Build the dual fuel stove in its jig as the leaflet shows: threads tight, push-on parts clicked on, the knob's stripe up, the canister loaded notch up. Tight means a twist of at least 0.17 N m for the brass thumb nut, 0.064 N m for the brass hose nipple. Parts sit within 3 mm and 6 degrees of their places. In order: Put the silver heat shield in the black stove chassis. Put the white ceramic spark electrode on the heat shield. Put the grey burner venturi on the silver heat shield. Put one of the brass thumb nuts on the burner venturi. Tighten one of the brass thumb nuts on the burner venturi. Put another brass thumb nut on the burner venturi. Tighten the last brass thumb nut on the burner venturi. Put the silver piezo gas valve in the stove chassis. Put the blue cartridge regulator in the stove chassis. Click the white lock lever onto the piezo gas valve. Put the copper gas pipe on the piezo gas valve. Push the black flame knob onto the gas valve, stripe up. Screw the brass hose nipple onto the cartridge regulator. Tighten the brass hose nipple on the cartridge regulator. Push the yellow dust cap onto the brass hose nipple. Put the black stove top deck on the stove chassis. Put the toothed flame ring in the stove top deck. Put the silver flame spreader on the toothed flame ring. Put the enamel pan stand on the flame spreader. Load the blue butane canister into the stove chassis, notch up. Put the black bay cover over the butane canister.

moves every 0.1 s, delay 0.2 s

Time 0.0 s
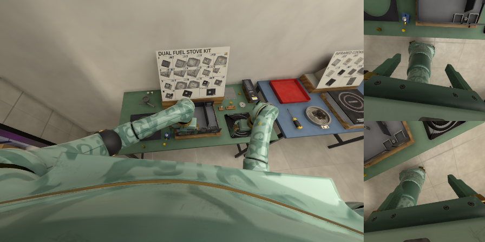C562 R583664317499600500600501491110e558610250 L505659318500600499600499491110e441600284 E505562

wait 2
R501500499500498499500
R503501497499494497500
R505503495498490495500
R507504494497487492500
R509504493496483490500e500501495
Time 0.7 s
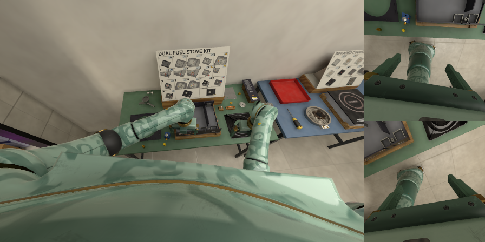C562 R584664316502600499600498496110e558610249 L505659318500600499600499491110e441600284 E505562

R510504492494478489500e500501494
R511504491493474488500e502502492
R513504490491471486500e503502490
R514503490489467484500e504502488
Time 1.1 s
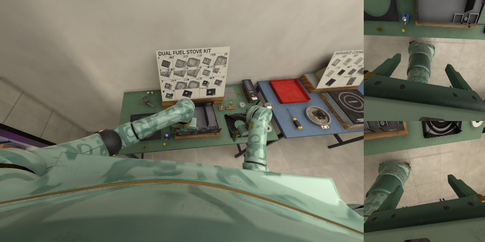C562 R587666313517598495596485524110e559610247 L505659318500600499600499491110e441600284 E505562

R514501491487464482500e504502487
R513499492484461481500e505502486
R513497495481457479500e506502486
R510495499478453478500e507502485
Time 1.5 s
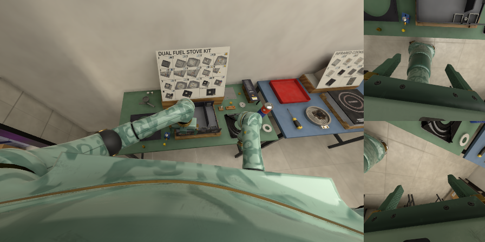C562 R593667309543590494566473570110e560611242 L505659318500600499600499491110e441600284 E505562

R507491506475449475500e508502485
R502486515473446472500e511501486
R494481530471440466500e516500489
R483475551472434461500
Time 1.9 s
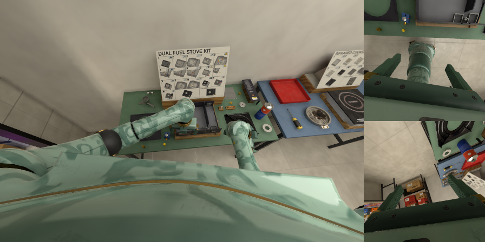C562 R597664311571570509496492600110e563612236 L505659318500600499600499491110e441600284 E505562

R472471567479434460500
R464469575487438463500
R461470573493445469500
R460472567497449473500
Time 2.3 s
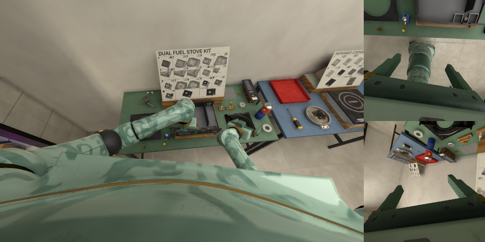C562 R589654333570539559429547553110e572611235 L505659318500600499600499491110e441600284 E505562

R461475558498452476500e542482530
R464478547498454478500e544477531
R469484535497456478500e543474530
R473490523496457476500
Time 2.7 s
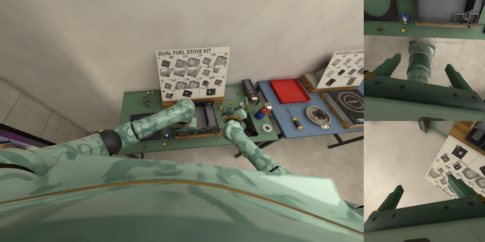C562 R572643359525524594437577497110e587607245 L505659318500600499600499491110e441600284 E505562

R479494513495457475500
R485494504496458475500
R489491498497459476500
R492485493498461478500e526464521
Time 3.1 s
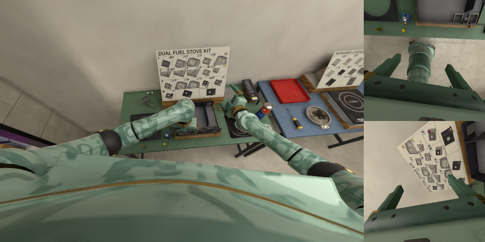C562 R561640368475529592481592465110e603595257 L505659318500600499600499491110e441600284 E505562

R494475491499462481500e524461521
R494465489499463484500e521461519
R496457486499465486500e519462517
R500450483499468487500e518460514
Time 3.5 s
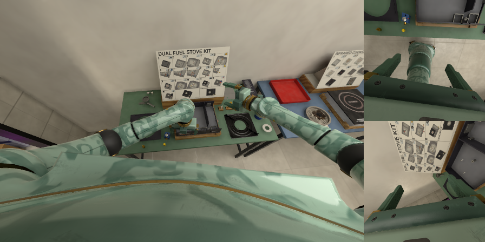C562 R558634364441544567530590467110e615581265 L505659318500600499600500491110e441600284 E505562

R504447479498471488500
R510448476496474487500
R516449473495476485500
R522453471495478484500
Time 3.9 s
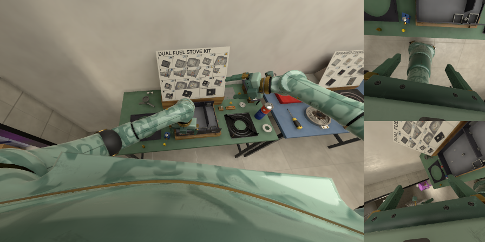C562 R559615357428559537558580486110e622565270 L505659318500600499600500491110e441600284 E505562

R527458471495481483500
R531460471496484482500
R534463472497486481500
R536466474497488481500
